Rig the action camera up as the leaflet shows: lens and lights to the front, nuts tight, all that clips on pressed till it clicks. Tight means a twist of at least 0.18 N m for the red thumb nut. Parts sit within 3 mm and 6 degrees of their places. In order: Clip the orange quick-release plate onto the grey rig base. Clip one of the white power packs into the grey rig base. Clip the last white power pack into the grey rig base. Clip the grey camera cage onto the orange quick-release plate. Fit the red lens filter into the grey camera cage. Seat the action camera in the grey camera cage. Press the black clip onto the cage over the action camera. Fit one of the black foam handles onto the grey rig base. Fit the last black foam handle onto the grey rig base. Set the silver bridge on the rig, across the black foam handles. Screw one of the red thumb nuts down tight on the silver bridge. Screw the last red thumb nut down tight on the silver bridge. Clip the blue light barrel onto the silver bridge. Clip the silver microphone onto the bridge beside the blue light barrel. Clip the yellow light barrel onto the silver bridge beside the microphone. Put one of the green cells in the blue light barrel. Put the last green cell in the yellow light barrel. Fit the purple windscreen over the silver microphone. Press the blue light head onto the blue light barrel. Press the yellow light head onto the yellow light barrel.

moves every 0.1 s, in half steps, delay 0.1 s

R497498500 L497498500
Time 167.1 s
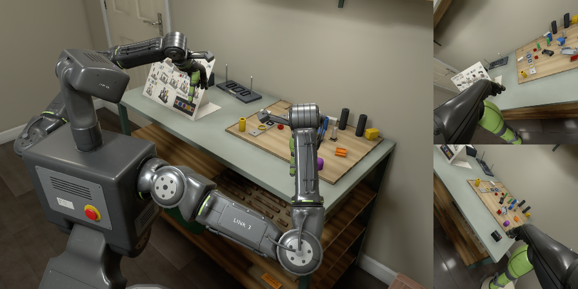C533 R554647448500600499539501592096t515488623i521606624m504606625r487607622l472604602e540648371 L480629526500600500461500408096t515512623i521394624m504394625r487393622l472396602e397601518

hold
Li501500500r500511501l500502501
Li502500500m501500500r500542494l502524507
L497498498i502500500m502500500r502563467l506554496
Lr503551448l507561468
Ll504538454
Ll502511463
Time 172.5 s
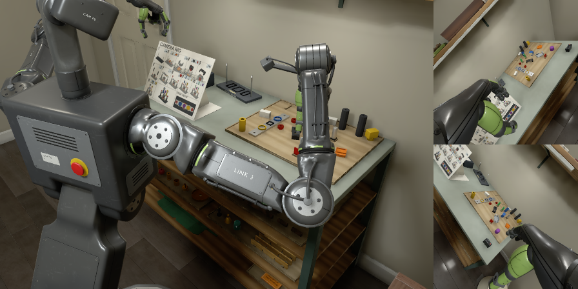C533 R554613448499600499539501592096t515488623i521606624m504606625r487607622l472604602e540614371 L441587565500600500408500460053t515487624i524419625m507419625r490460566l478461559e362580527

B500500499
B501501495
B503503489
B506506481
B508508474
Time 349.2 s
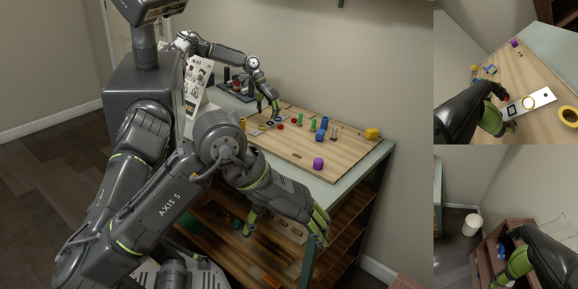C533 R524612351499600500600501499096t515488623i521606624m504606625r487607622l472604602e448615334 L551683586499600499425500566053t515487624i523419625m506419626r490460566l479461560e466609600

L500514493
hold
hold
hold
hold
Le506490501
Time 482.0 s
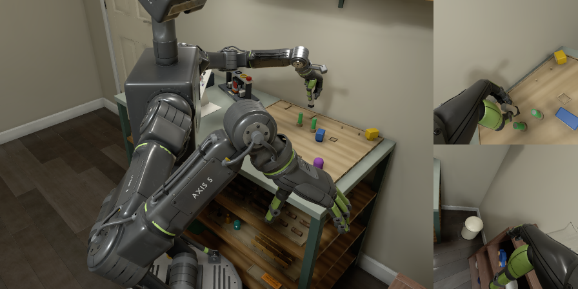C533 R535612359499600500600501499096t515488623i521606624m504606625r487607622l472604602e458615343 L596661587500600499423500436011t515467624i524441625m506440625r490459556l478459551e505623598

L420478598500508500500r500498499
L419476601500508500500
L421476599498508501500
L421476599498508501500
L419476601500508500500
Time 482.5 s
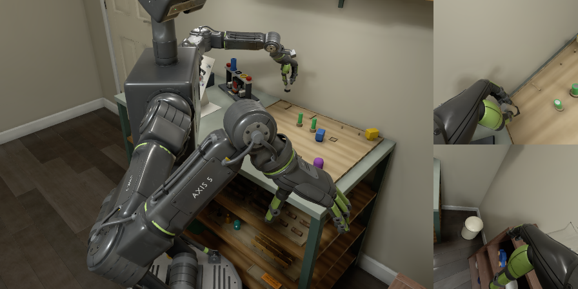C533 R535612359499600500600501499096t515488623i521606624m504606625r487607622l472604602e458614343 L574655614500600499419500442011t515467624i524441625m506440625r490457556l478458551e478605609

L420476598500508500500e435424494
L420476598500508500500e444442490
L420478598500508500500e453458489
L420478598500508500500e461476491
L421478600500508500500
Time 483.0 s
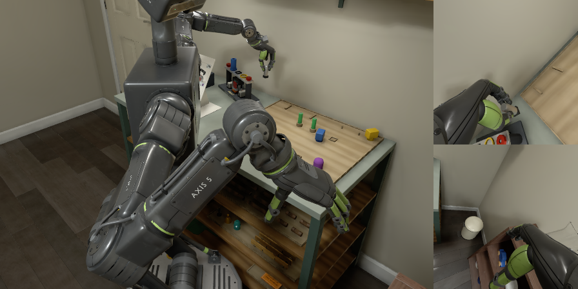C533 R535612359499600500600501499096t515488623i521606624m504606625r487607622l472604602e458614343 L552650641500600499414500448011t515467624i524441625m506440625r490457555l478458551e460586608

L421478600501508502500
L423480596501508502500
L424482593501508502500
L435502577500508500500
L452526559500506500500
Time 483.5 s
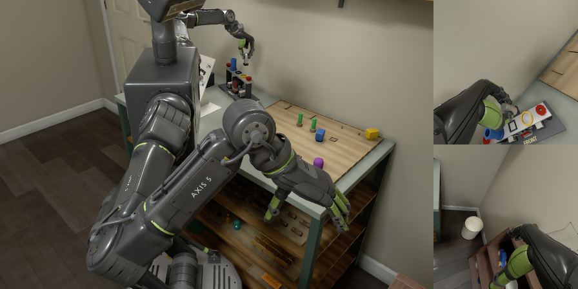C533 R535612359499600500600501499096t515488623i521606624m504606625r487607622l472604602e458614343 L531644669500600499411500454011t515467624i524441625m506440625r490457555l478458551e455588608

L475542532
L494544509
L499528498
hold
hold
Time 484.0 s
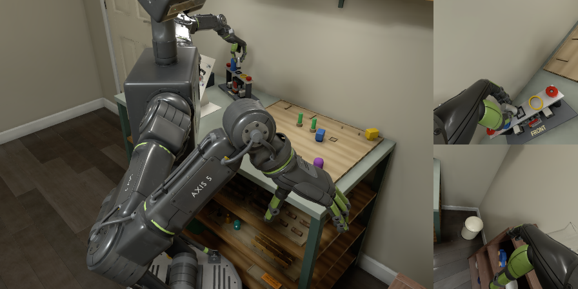C533 R535612359499600500600501499096t515488623i521606624m504606625r487607622l472604602e458614343 L524653677501600499410500457011t515467624i524441625m506440625r490457555l478458551e459594609

hold
hold
hold
L503498498
L505496497
hold
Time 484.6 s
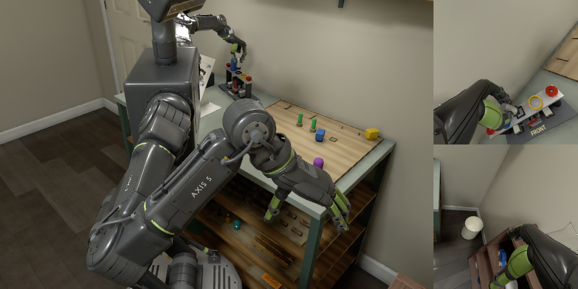C533 R535612359499600500600501499096t515488623i521606624m504606625r487607622l472604602e458614343 L524653677500600499410500456011t515467624i524441625m506440625r490457555l478458551e459593609

L502498496
hold
hold
L501504497502500499500t503482494m499510496
L498512494503500498500
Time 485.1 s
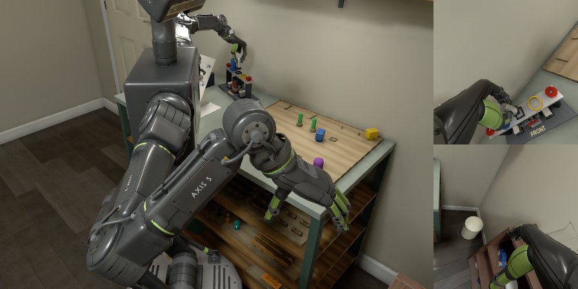C533 R535612359499600500600501499096t515488623i521606624m504606625r487607622l472604602e458614343 L524654677501600499410500456011t515467624i524441625m506440625r490457555l478458551e459593609

L497514495
L498512497t501488496i498507498m500506497
L502512499
L502512499
hold
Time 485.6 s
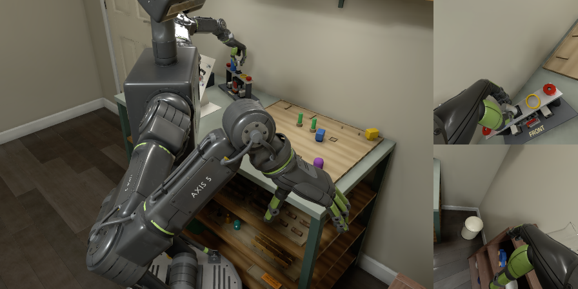C533 R535612359499600500600501499096t515488623i521606624m504606625r487607622l472604602e458614343 L524658676501600501410502456012t516468624i523441625m506441625r490457555l478458551e458594609

L501500497
hold
hold
hold
hold
L500498500
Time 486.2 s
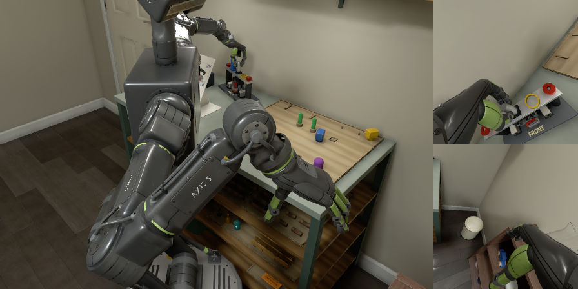C533 R535612359499600500600501499096t515488623i521606624m504606625r487607622l472604602e458614343 L524659676501600501410502456012t516468624i523441625m506441625r490457555l478458551e458594609

L501500502t500490497i499506498m500505498
Lt500497499i500502499m500502499
Lt500501500i500499500m500499500
Lt500503500i500496500m500497500
Lt500505500i500495500m500495500
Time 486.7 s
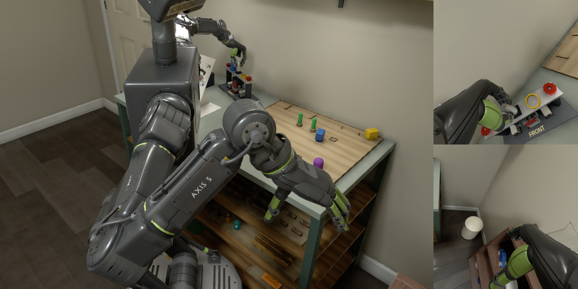C533 R535612359499600500600501499096t515488623i521606624m504606625r487607622l472604602e458614343 L524659677501600501410502456014t516469624i523440625m506440625r490457555l478458551e458594609

Lt500507500i500491500m500492500r500502504l500500503
Lt500503500i500494500l500501503
Lm500497500r500502507l501502506
L502494499r500500504
L501476497r500500502l500500503
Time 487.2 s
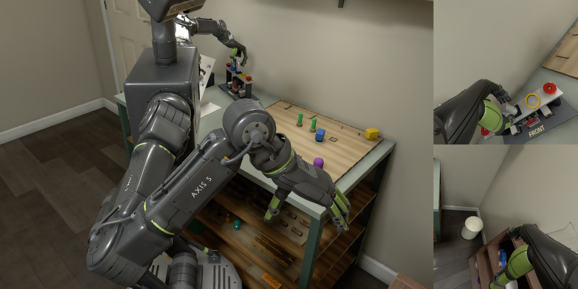C533 R535612359499600500600501499096t515488623i521606624m504606625r487607622l472604602e458614343 L524659677501600501410501456028t516475624i523432625m506432625r490459561l478460556e458594609

L501458497r500500502l500500502
L499456498r500500502
L499464498
L492480498r500500502l501500501
L480494498
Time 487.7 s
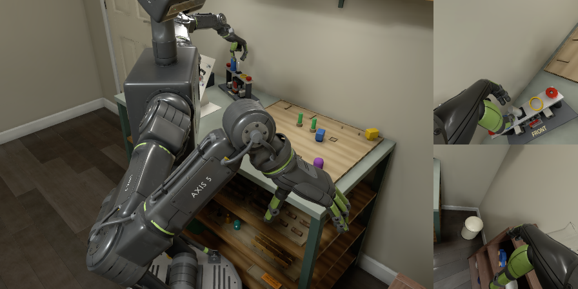C533 R535612359499600500600501499096t515488623i521606624m504606625r487607622l472604602e458614343 L524650676501600501410502456027t516474624i523432625m506432625r490459564l478460559e456592608

L476498499
L477500498r500501501
L486506497
L496510498
L502512499
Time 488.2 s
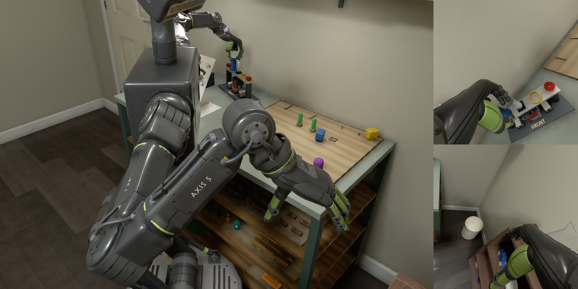C533 R535612359499600500600501499096t515488623i521606624m504606625r487607622l472604602e458614343 L519651676501600501410502456027t516474624i523432625m506432625r490460566l479460559e453591607

L502512499
L502512499
L501516497t499500501
L500520500i501499501
L500522500
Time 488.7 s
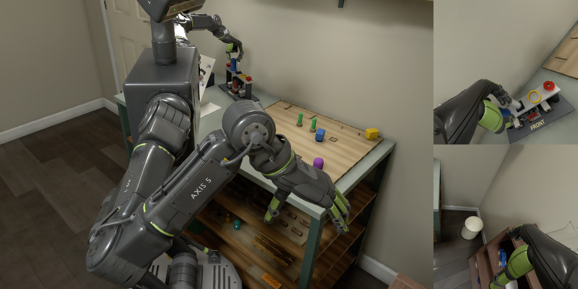C533 R535612359499600500600501499096t515488623i521606624m504606625r487607622l472604602e458614343 L519652676503600501410503456027t516474624i523433624m506432625r490460566l479460559e453592608

hold
Li501498502
hold
hold
L502488496i500498501
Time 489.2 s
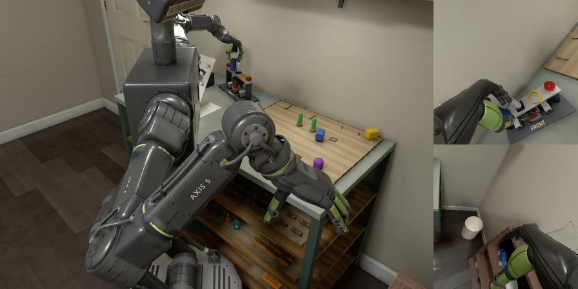C533 R534612359499600500600501499096t515488623i521606624m504606625r487607622l472604602e458614343 L519652676504600501410504456027t515474625i524432626m506432625r490460566l479460559e453592608

L503460486499506506500t500505500i500493501m500495501
L504458457499526503500t500508499i500492499m500492500
L499482420499550503500i500494499
L499506394499564503500
L500524384498568501500t500502500
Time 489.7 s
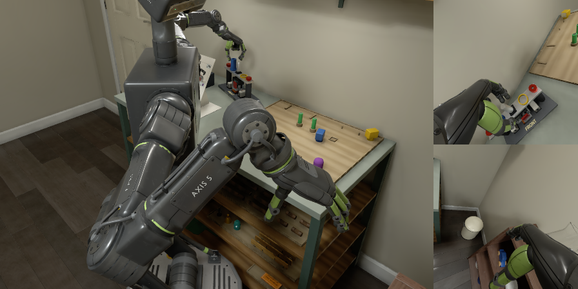C533 R535612359499600500600501499096t515488623i521606624m504606625r487607622l472604602e458614343 L519647664501600500402501480042t515481624i524424626m506425625r490460566l479460559e447589606

L501532381497570502500
L501534381497570502500e482506495
L501534379497572502500
L500534380497570502500
L500534380497570502500
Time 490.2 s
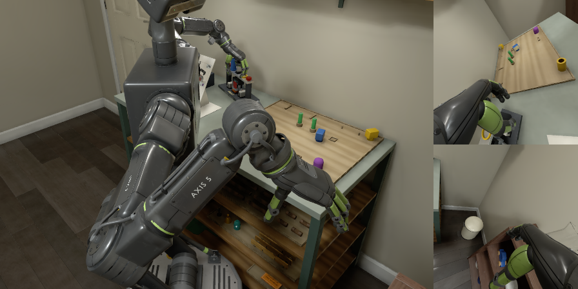C533 R535612359499600500600501499096t515488623i521606624m504606625r487607622l472604602e458615343 L518656632499600499410500544044t515483624i524424626m506424625r490460566l479460559e440591604

L500534380498570501500
L501534379498572501500
L500534380498572501500
L501534381497570502500
L501534381497570502500
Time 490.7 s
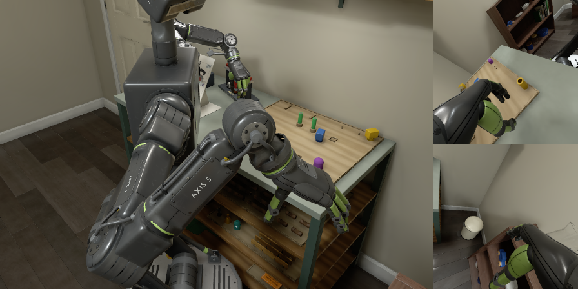C533 R535612359499600500600501499096t515488623i521606624m504606625r487607622l472604602e458614343 L518665599498600500457499590044t515483624i524424626m506424625r490460566l479460559e443593605

L502534387498566501500
L500534396498560501500
L500534429498540501500
L499534465498520501500
L498520489499508498500
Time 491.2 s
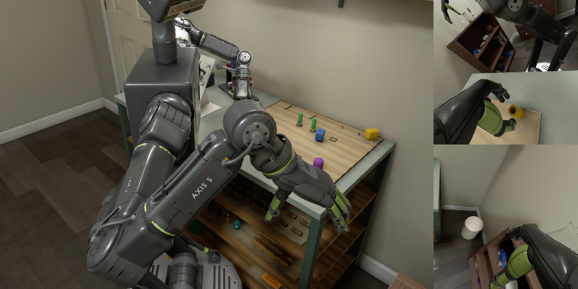C533 R535612359499600500600501499096t515488623i521606624m504606625r487607622l472604602e458615343 L518675574496600500506500600044t515483624i524424626m506424625r490460566l479460559e457597609

L499506498499502498500
hold
hold
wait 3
L499500503
hold
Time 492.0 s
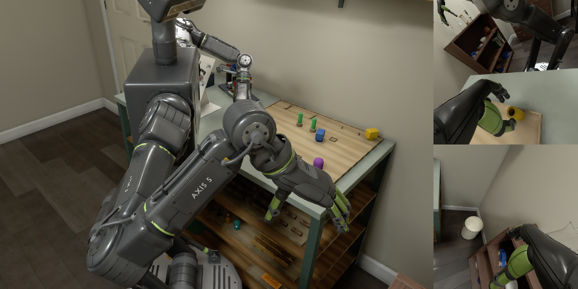C533 R535612359499600500600501499096t515488623i521606624m504606625r487607622l472604602e458615343 L517677573497600500508501600044t515483624i524424626m506424625r490460566l479460559e459598609

hold
hold
L504512500501498497500
L509526499500498496500
L506530498
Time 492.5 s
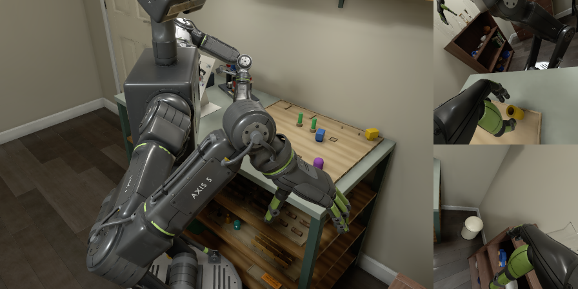C533 R535612359499600500600501499096t515488623i521606624m504606625r487607622l472604602e458615343 L518679574498600500507500600044t515483624i524424626m506424625r490460566l479460559e459598609

L502530499
L500528500
L500526500t500494501i500507500m500505501
L500516500t500488501i500513500m500511501
Lt500488500i500513500m500512500
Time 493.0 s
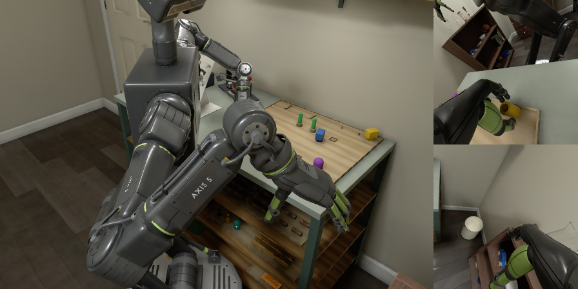C533 R535612359499600500600501499096t515488623i521606624m504606625r487607622l472604602e458615343 L519687573499600499507501600033t515478625i524430626m506429626r490460566l479460559e464599610

Lt500491500i500506500m500509500
Lt501491497i499505498m500504498r500500499
Lt502479493i498510496m500507496r500500497l500500498
L501494502t502478492i498511496m500508495
L502470503m500508497r500500497l500500497
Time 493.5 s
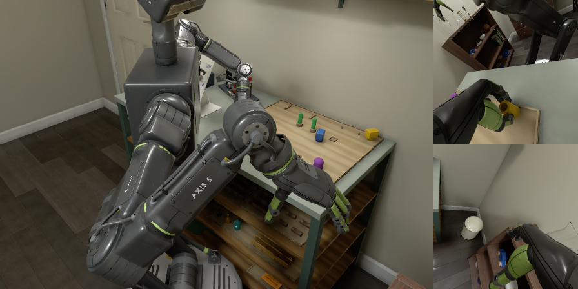C533 R535612359499600500600501499096t515488623i521606624m504606625r487607622l472604602e458615343 L519687574499600499507501600021t515471624i524435625m506435625r490460564l479460558e463599610

L503446512500496500500t502480494i498512497m500509497r500500497
L506436551500474500500r500500497l501499498
L511438592500452500500r500500497l501499498
L514444616500442500500e449488490
L516448622500438500500t503477492i498513496m500511496r500499497l500500498e459494491
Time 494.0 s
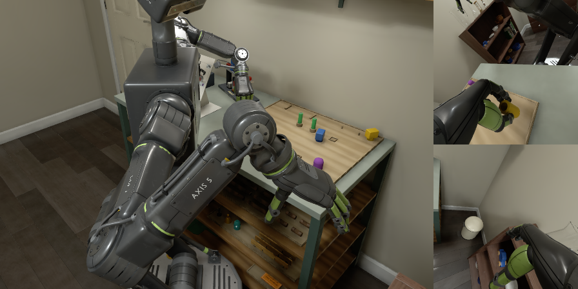C533 R535612359499600500600501499096t515488623i521606624m504606625r487607622l472604602e458615343 L520673588499600499483501599021t514471624i524435626m506435625r490460560l479459555e454596608

L516450622502438499500t504474491i498514495m500512495l500500498e472498494
L517450624502438499500t504472489i497516494m499513494r500499498l500500498
L516450622500438500500r500499498l500499498
L516450622501438502500m499513495
L516450622501438502500r499499499
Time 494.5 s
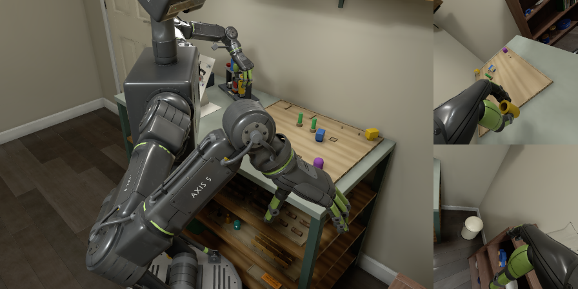C533 R535612359499600500600501499096t515488623i521606624m504606625r487607622l472604602e458614343 L525659622500600499431501572020t514471624i523435625m505435625r490459557l479459552e448595607

L517450621503440501500
L517450621503440501500
L516456620503440501500r500498499
L515476606503446501500
L513502584501456502500
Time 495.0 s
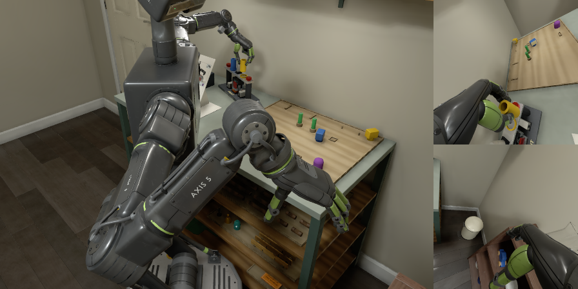C533 R535612359499600500600501499096t515488623i521606624m504606625r487607622l472604602e458614343 L529646655500600499403500523020t514471624i523435625m505435625r490457556l478458551e456595609

L511530547501474502500
L505546516503492501500
L503532501
hold
hold
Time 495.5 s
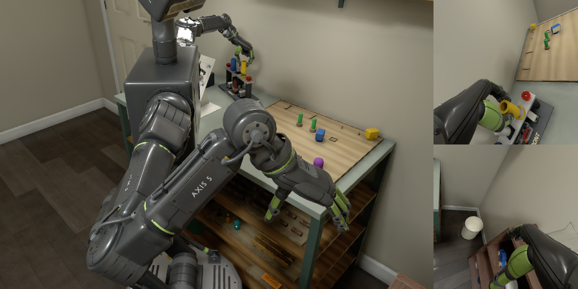C533 R535612359499600500600501499096t515488623i521606624m504606625r487607622l472604602e458614343 L530653664500600499400500508020t514471624i523435625m505435625r490457556l478458551e464598610

L501498497
hold
hold
L501498497
L501498494
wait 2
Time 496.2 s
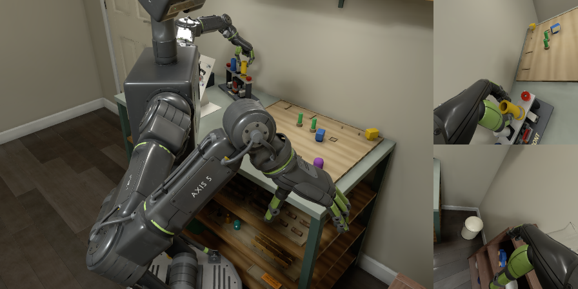C533 R535612359499600500600501499096t515488623i521606624m504606625r487607622l472604602e458614343 L530654664500600499400500508020t514471624i523435625m505435625r490457556l478458551e463598610

hold
L499506498498500497500
L497512499497500495500
L497514499500500496500
L499512498
L499512498
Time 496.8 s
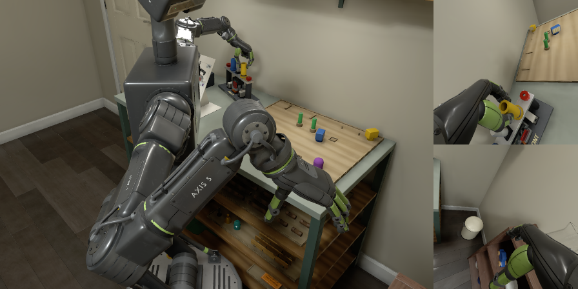C533 R535612359499600500600501499096t515488623i521606624m504606625r487607622l472604602e458614343 L530656664502600498400503508020t514471624i523435625m505435625r490457556l478458551e463598610

L502510499
L500508500
Lt503473490
hold
hold
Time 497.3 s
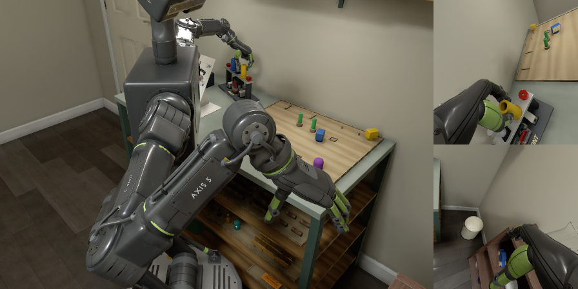C533 R535612359499600500600501499096t515488623i521606624m504606625r487607622l472604602e458614343 L530658664503600498400503508020t514470624i523435625m505435625r490457556l478458551e463598610

L500506500
L500510500
L500512500
L500514500
L500514500
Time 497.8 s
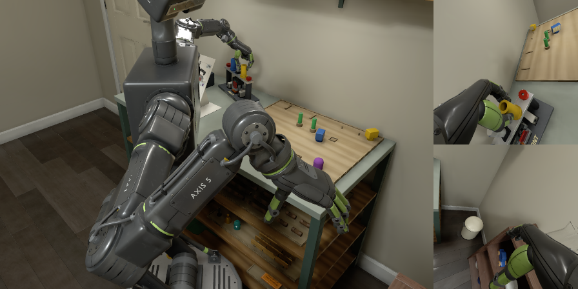C533 R535612359499600500600501499096t515488623i521606624m504606625r487607622l472604602e458614343 L530658664504600498400504507020t514471624i523435625m505435625r490457556l478458551e463599610

L500514500
L498516501
hold
hold
hold
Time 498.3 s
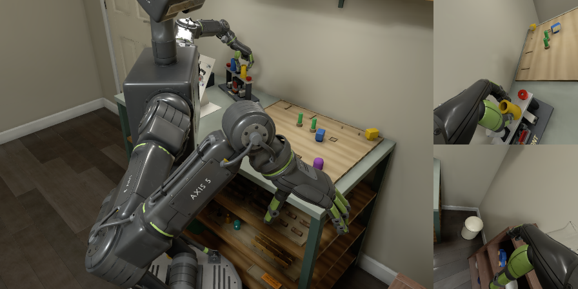C533 R535612359499600500600501499096t515488623i521606624m504606625r487607622l472604602e458614343 L530659663504600498400504507020t514471624i523435625m505435625r490457556l478458551e463599610

L500506504
L500500504t501479493i499513496m500509496
L500500504498500501500t500493498i500504499m500503499
Lt500501500i500499500m500499500
Lt500503500i499496500m500497500
Lt500504500i499495500m500495500
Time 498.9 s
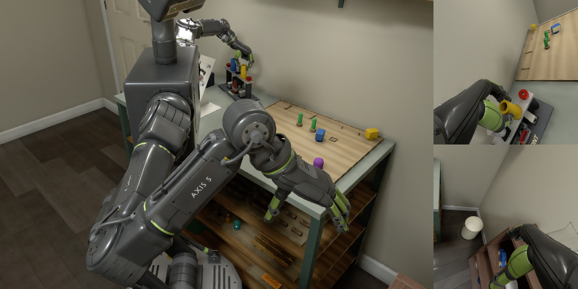C533 R535612359499600500600501499096t515488623i521606624m504606625r487607622l472604602e458614343 L530658664503600497400504508022t515472624i524434625m505435625r490457556l478458551e464599610

Lt500508500i499492500m500491500r500502504l500501502
Li500495500m501494500r500501503l501502505
Lt501504500r500502507l500501504
L502494499r500501504l500501502
L502474499r500500504l500500502
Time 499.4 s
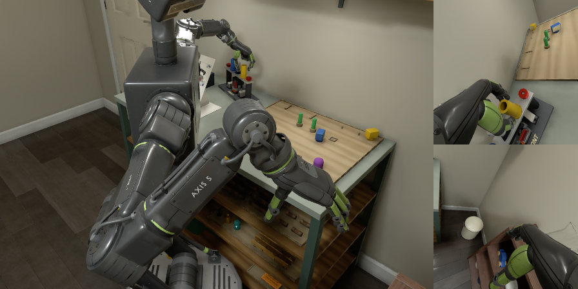C533 R535612359499600500600501499096t515488623i521606624m504606625r487607622l472604602e458614343 L530659664503600497400503508038t515480624i523426625m506426625r490458560l479460555e464599610

L501456497r500500502
L499452498r500500502
L500460500r500500502l500500502
L502478499r500500502
Lr500501501
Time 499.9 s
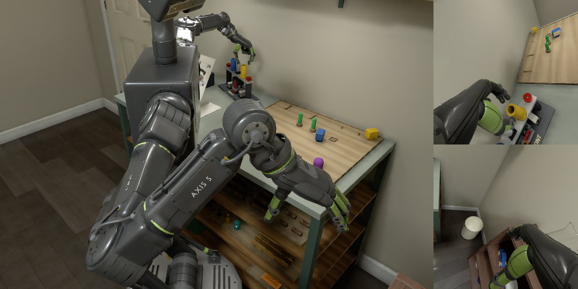C533 R535612359499600500600501499096t515488623i521606624m504606625r487607622l472604602e458614343 L530649664503600498400503508039t515480624i523427625m506426625r490459565l478460558e463598610

Lr500501501l501500501
Lt500495500i500506500m500505500l501501501
Lt500489500i500512500m500511500
Lt500489500i500512500m500511500
Lt500490500i500508500m500511500
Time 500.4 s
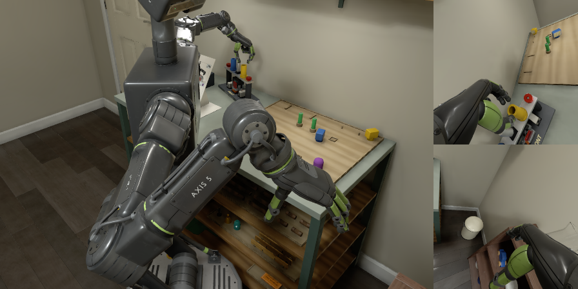C533 R535612359499600500600501499096t515488623i521606624m504606625r487607622l472604602e458614343 L530649664503600498400503508024t515473624i524435626m506434625r490460566l479461559e463598610

Lt500497500i500505500m500504500
Lt500498500i500503500m500504500
Lt500497500
Lt500499500i500502500m500501500
Lt501490497i499506498m500505498r500500498l500499499
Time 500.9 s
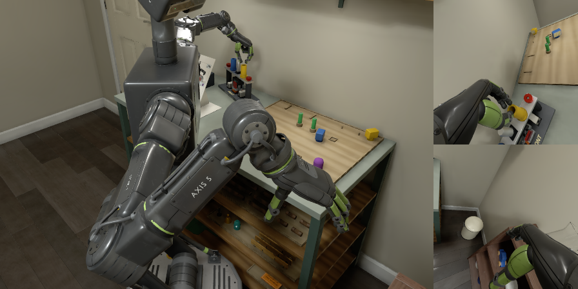C533 R535612359499600500600501499096t515488623i521606624m504606625r487607622l472604602e458614343 L530649664503600498400503508009t515466624i523442626m506442625r490460566l479461559e463598610

Lt500497499i500502499m500502499r500500499l500499500
Lt500490497i499505498m500505498r500500498l500500498
L500508500t499502501i500498501m500499501r500500501l500500501
L500518500t500496499i500502500m500501500r500500499l500500499
L500520500t499506502i501496501m500496502r500500501l500500501
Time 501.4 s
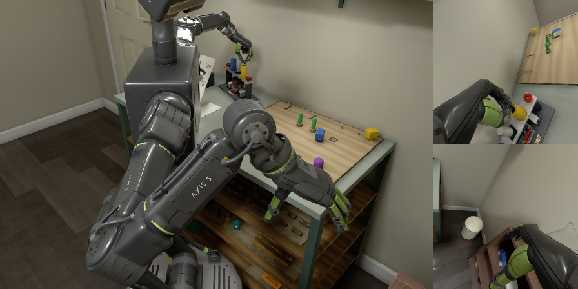C533 R535612359499600500600501499096t515488623i521606624m504606625r487607622l472604602e458614343 L530651664503600498400503508000t515460623i523445624m506445624r490460565l479461559e463598610

L499516498m500497501r500500501
L499514498
L500518500i501495502m500496502
L500522500t500505502i501494502
L501524502t500506502
